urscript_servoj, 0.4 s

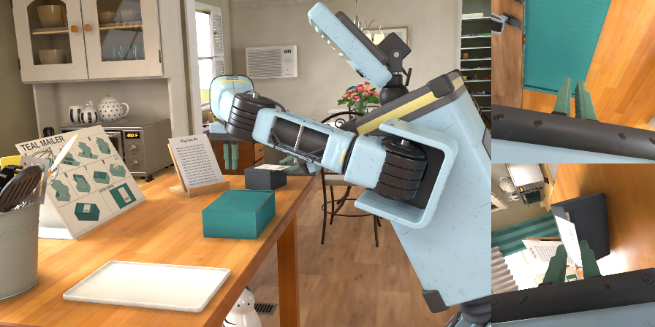R joints 135 81 -123 125 12 -49 -1, 565 -418 996, 92 -12 -38, -38 5 -93, 21. L joints 134 2 -93 61 104 -96 -20, 566 -11 1079, 4 1 -100, 98 18 4, 8. Torso joints 410. Base. Camera -121 1285 1365, 44 -88 -19, -90 -43 -5
servoj([2.3577, 1.4218, -2.1514, 2.1852, 0.2025, -0.8565, -0.0195]) # right
rq_move(205) # right
servoj([2.3388, 0.0392, -1.6166, 1.0720, 1.8226, -1.6784, -0.3492]) # left
rq_move(236) # left
set_torso([0.410])
set_base([0.000, 0.000, 0.0000])

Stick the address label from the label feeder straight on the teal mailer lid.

servoj([2.3555, 1.4228, -2.1505, 2.1862, 0.1957, -0.8572, -0.0157]) # right
rq_move(255) # right
servoj([2.3385, 0.0384, -1.6167, 1.0706, 1.8225, -1.6787, -0.3495]) # left
rq_move(234) # left
set_base([0.000, 0.000, 0.0001])
